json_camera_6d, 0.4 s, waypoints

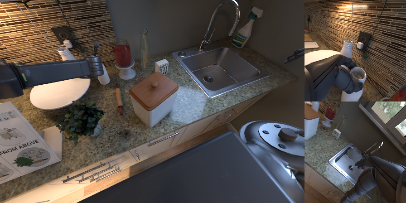R 530 -115 410, 0 57 82, -39 -76 52, 81, tips 13 -11 103, 20 89 104, 5 90 105, -9 34 56, -18 33 50. L -295 -213 598, 11 -35 93, 99 10 -8, 36, tips 12 -18 104, 20 -66 105, 6 -67 105, -8 -34 49, -18 -34 43. Base. Head -23 55. Camera 575, 0 -57 -82
{"right": {"position": [0.530, -0.115, 0.410], "rotation": [-0.922, 0.318, -0.219, -0.386, -0.760, 0.523], "gripper": 0.081, "thumb": [0.013, -0.011, 0.103], "index": [0.020, 0.089, 0.104], "middle": [0.005, 0.090, 0.105], "ring": [-0.009, 0.034, 0.056], "little": [-0.018, 0.033, 0.050]}, "left": {"position": [-0.295, -0.213, 0.598], "rotation": [0.071, -0.933, -0.354, 0.991, 0.105, -0.078], "gripper": 0.036, "thumb": [0.012, -0.018, 0.104], "index": [0.020, -0.066, 0.105], "middle": [0.006, -0.067, 0.105], "ring": [-0.008, -0.034, 0.049], "little": [-0.018, -0.034, 0.043]}, "base": [0.000, 0.000, 0.000], "head": [-0.396, 0.967]}

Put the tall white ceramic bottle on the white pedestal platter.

{"right": {"position": [0.530, -0.115, 0.410], "rotation": [-0.922, 0.318, -0.219, -0.386, -0.760, 0.523], "gripper": 0.081, "thumb": [0.013, -0.010, 0.103], "index": [0.020, 0.089, 0.104], "middle": [0.005, 0.090, 0.105], "ring": [-0.009, 0.034, 0.056], "little": [-0.018, 0.033, 0.050]}, "left": {"position": [-0.300, -0.224, 0.581], "rotation": [0.086, -0.932, -0.352, 0.990, 0.121, -0.078], "gripper": 0.021, "thumb": [0.014, -0.038, 0.099], "index": [0.019, -0.056, 0.103], "middle": [0.005, -0.055, 0.102], "ring": [-0.008, -0.035, 0.048], "little": [-0.018, -0.034, 0.043]}, "base": [0.000, 0.000, 0.000], "head": [-0.396, 0.967]}
